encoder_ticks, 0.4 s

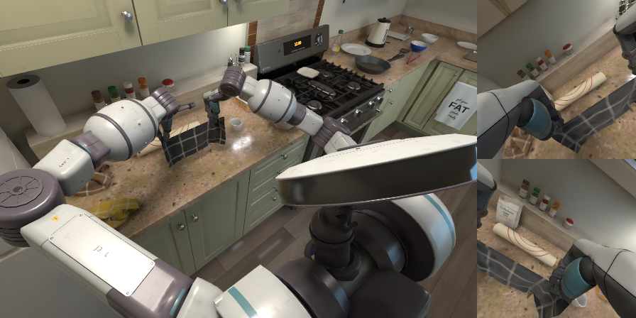R joints 90 40 -51 98 48 -89 43, 830 -199 1126, 0 -1 -100, 100 0 0, 0, tips 20 46 154, 31 61 155, 6 62 154. L joints 124 31 -100 95 65 -70 70, 827 34 1128, 1 0 -100, -100 0 -1, 0, tips 19 -48 154, 30 -59 154, 5 -61 153. Torso joints 488. Base. Camera 32 287 1796, 55 -45 -71, -60 -80 4
3069,2505,1462,3159,2596,1038,2532,0,20,46,154,31,61,155,6,62,154,3461,2404,907,3132,2786,1254,2848,0,19,-48,154,30,-59,154,5,-61,153,488,0,0,2048

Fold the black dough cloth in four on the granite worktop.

3071,2505,1463,3157,2597,1037,2530,0,26,83,137,28,37,143,7,51,148,3462,2406,908,3132,2788,1251,2845,0,26,-84,136,28,-37,143,7,-51,148,488,0,0,2048
